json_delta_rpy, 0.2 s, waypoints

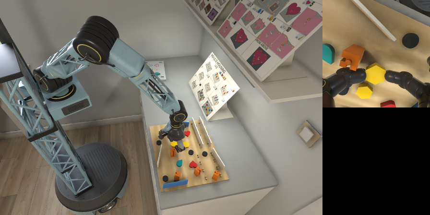R 471 -511 38, 0 0 -100, 10 100 0, 32, tips 0 -30 157, 30 106 170, 0 25 160, -30 110 169. Camera 50 -967 966, 41 57 -71, 82 -57 1

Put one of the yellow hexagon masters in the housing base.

{"arm": {"position": {"x": 9.5, "y": 21.9, "z": 32.8}, "rotation": {"roll": -0.2, "pitch": 0.1, "yaw": 0.0}, "grip": 0.11, "thumb": {"thumb_x": 0.0, "thumb_y": 1.7, "thumb_z": 0.0}, "index": {"index_x": 0.0, "index_y": -1.5, "index_z": 0.5}, "middle": {"middle_x": 0.0, "middle_y": -3.8, "middle_z": -1.2}, "ring": {"ring_x": 0.0, "ring_y": 1.7, "ring_z": -1.7}}}
